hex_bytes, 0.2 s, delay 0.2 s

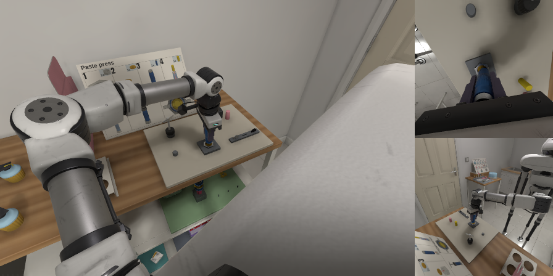R 4 471 523, 0 99 12, -38 -11 92, 29. Camera 1412, 0 68 73, 100 0 0

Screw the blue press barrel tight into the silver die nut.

8217F784180B7E67FBFD8
